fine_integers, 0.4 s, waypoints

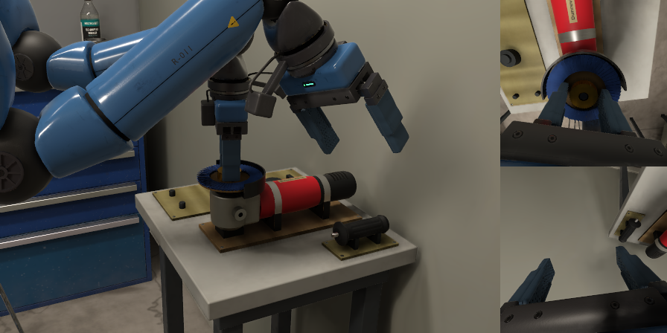R 553 -288 247, 57 -9 -82, -27 92 -28, 94. L 494 -25 125, 1 1 -100, -33 -94 -1, 47. Base. Camera 157 -781 449, 41 83 -36, 90 -44 2
55318,-28816,24678,-4639,25098,-2619,9400,49368,-2515,12477,-30906,5204,-61,4671,0,0,0

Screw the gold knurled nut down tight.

55244,-28856,24660,-4739,25079,-2620,9400,49361,-2520,12591,-31390,91,-123,4671,12,20,3
